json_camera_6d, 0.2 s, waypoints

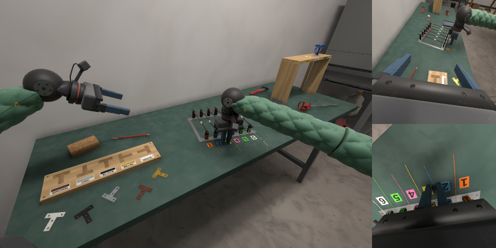R 180 79 748, 0 84 54, -97 12 -19, 14. L -225 -73 581, 76 15 63, 47 53 -70, 110. Camera 1278, 0 -85 -53
{"right": {"position": [0.180, 0.079, 0.748], "rotation": [0.225, 0.521, -0.823, -0.974, 0.121, -0.190], "gripper": 0.014}, "left": {"position": [-0.225, -0.073, 0.581], "rotation": [0.441, -0.832, -0.336, 0.472, 0.533, -0.702], "gripper": 0.110}}

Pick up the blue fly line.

{"right": {"position": [0.179, 0.077, 0.747], "rotation": [0.226, 0.521, -0.823, -0.974, 0.122, -0.190], "gripper": 0.014}, "left": {"position": [-0.226, -0.073, 0.581], "rotation": [0.441, -0.832, -0.336, 0.472, 0.534, -0.702], "gripper": 0.110}}
